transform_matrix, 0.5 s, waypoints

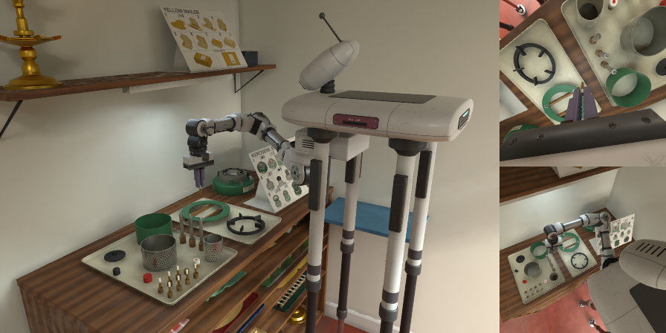R 579 241 1093, 0 1 -100, 25 97 1, 6. Base. Camera -401 1225 1613, 57 -76 -31, -80 -59 -2
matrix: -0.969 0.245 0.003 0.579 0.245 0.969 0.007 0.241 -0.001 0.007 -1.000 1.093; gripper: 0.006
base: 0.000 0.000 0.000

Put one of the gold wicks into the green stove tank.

matrix: -0.881 0.473 -0.001 0.668 0.473 0.881 -0.004 0.062 -0.001 -0.004 -1.000 1.100; gripper: 0.000
